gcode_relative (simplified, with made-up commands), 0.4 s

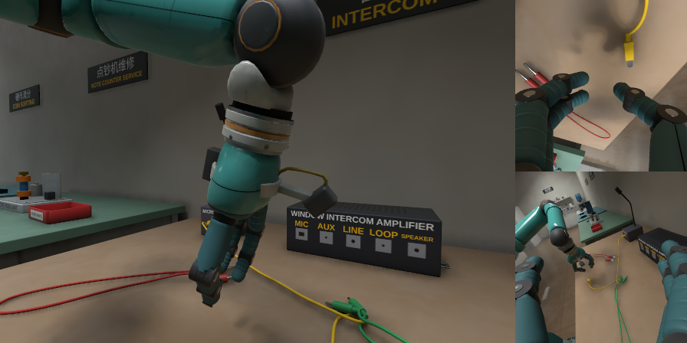R 482 -215 343, 19 98 -7, 94 -20 -29, 126, tips 0 -75 146, 12 74 147, -12 74 147. L 395 205 87, 11 33 -94, -97 -17 -17, 27, tips 0 22 146, 12 -21 146, -12 -21 146. Base. Head 29 2. Camera 181 44 208, 87 48 -3, 48 -88 0

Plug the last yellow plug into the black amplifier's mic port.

T2 G91 G1 X-21.8 Y-20.5 Z-21.5 A-7.0 B-2.1 C10.6 S26.7
